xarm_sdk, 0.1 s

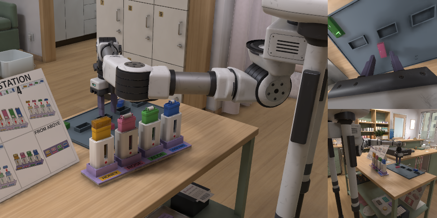R 774 -58 73, 0 0 -100, -34 -94 0, 41. Base. Camera 18 1185 702, 37 -84 -39, -91 -42 5
arm.set_servo_cartesian([773.5, -57.8, 72.6, 179.9, 0.1, -20.1])
arm.set_gripper_position(317)
base.move(0.0, 0.0, 0.0)

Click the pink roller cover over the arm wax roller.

arm.set_servo_cartesian([773.9, -56.8, 54.2, 179.9, 0.1, -19.2])
